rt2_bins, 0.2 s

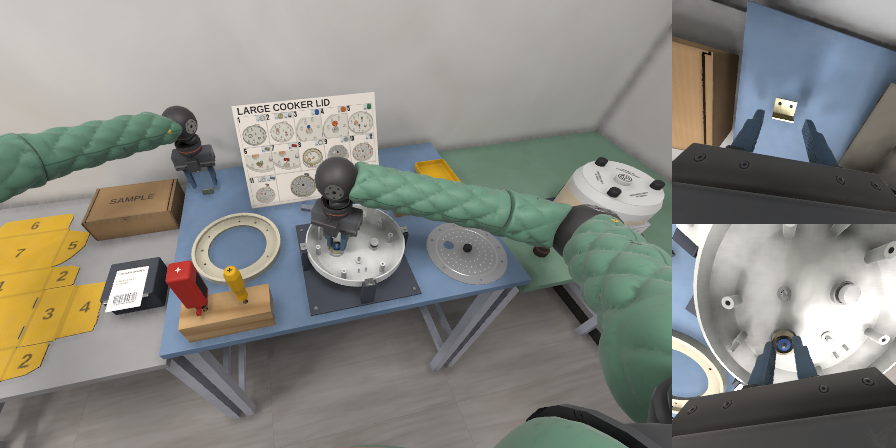R 615 -97 82, 0 -1 -100, -51 -86 1, 25. L 957 274 46, 0 0 -100, 8 -100 0, 54. Base. Head -10 48. Camera 144 -13 690, 66 -11 -75, -17 -99 0

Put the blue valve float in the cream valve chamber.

0 128 128 128 128 128 128 190 128 128 128 128 128 128 130 128 128 128 128 128
